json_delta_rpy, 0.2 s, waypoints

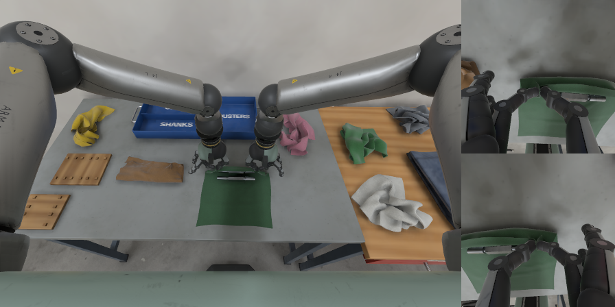R 502 -106 50, 0 -1 -100, -3 -100 1, 0, tips 0 -12 144, 23 78 145, 0 5 143, -23 77 145. L 508 59 49, 0 0 -100, -2 -100 0, 0, tips 0 12 144, 23 -78 145, 0 -5 143, -23 -84 143. Base. Head 0 54. Camera 129 0 665, 58 0 -82, 0 -100 0

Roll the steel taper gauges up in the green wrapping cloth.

{"right": {"position": {"x": -14.4, "y": 0.4, "z": -2.7}, "thumb": {"thumb_x": 0.0, "thumb_y": 12.5, "thumb_z": -5.6}, "index": {"index_x": 0.0, "index_y": -0.1, "index_z": 0.1}, "middle": {"middle_x": 0.0, "middle_y": -13.1, "middle_z": -5.9}, "ring": {"ring_x": 0.0, "ring_y": 0.1, "ring_z": -0.1}}, "left": {"position": {"x": -14.6, "y": 0.7, "z": -3.4}, "rotation": {"roll": 0.0, "pitch": 0.1, "yaw": 0.0}, "thumb": {"thumb_x": 0.0, "thumb_y": -12.5, "thumb_z": -5.7}, "index": {"index_x": 0.0, "index_y": -0.1, "index_z": -0.1}, "middle": {"middle_x": 0.0, "middle_y": 13.1, "middle_z": -6.0}, "ring": {"ring_x": 0.0, "ring_y": -4.7, "ring_z": -3.2}}, "base": {"forward": 0.0, "left": -0.1, "turn_left": 0.0}, "head": {"pan": -0.1, "tilt": 0.0}}
